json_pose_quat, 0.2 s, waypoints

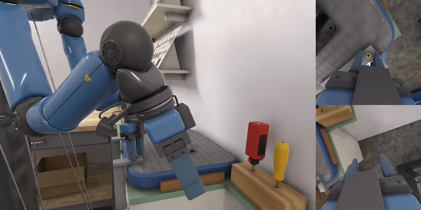R 549 -459 200, 42 4 -91, 10 -99 0, 64. L 431 -126 80, 7 -5 -100, -59 -81 0, 34. Base. Camera 491 -733 368, 3 98 -17, 100 -3 1
{"right": {"position": [0.549, -0.459, 0.200], "rotation": [0.011, -0.975, -0.051, -0.217], "gripper": 0.064}, "left": {"position": [0.431, -0.126, 0.080], "rotation": [0.011, 0.950, -0.310, 0.043], "gripper": 0.034}, "base": [0.000, 0.000, 0.000]}

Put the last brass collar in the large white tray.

{"right": {"position": [0.549, -0.458, 0.200], "rotation": [0.012, -0.974, -0.054, -0.218]}, "left": {"position": [0.432, -0.126, 0.080], "gripper": 0.003}}
